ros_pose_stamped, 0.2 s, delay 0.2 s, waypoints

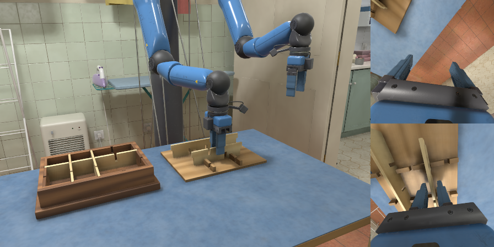R 510 -204 873, 0 0 -100, 98 -21 0, 26. L 575 111 1037, 0 0 -100, -28 96 0, 94. Camera 1163 -796 1252, -77 55 -31, 59 81 -3
right_pose: {position: {x: 0.5100, y: -0.2036, z: 0.8726}, orientation: {x: -0.776, y: -0.630, z: 0.000, w: 0.001}}
right_gripper: {position: 0.0259}
left_pose: {position: {x: 0.5753, y: 0.1113, z: 1.0369}, orientation: {x: -0.140, y: 0.990, z: 0.000, w: 0.001}}
left_gripper: {position: 0.0940}

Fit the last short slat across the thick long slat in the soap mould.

right_pose: {position: {x: 0.5102, y: -0.2036, z: 0.8702}, orientation: {x: -0.774, y: -0.633, z: -0.002, w: 0.001}}
right_gripper: {position: 0.0000}
left_pose: {position: {x: 0.5750, y: 0.1109, z: 1.0367}, orientation: {x: -0.136, y: 0.991, z: 0.000, w: 0.001}}
